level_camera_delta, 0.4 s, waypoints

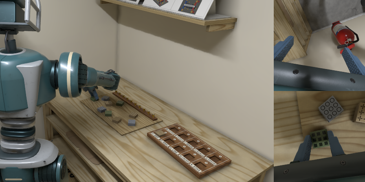R -221 773 1619, 31 91 27, 66 0 -75, 37. L -622 316 1311, 0 100 0, -100 0 -7, 110. Base. Camera 1688, 2 41 91, 100 -5 0

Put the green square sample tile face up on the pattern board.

R528470481500500500483 L500500500 B500500500
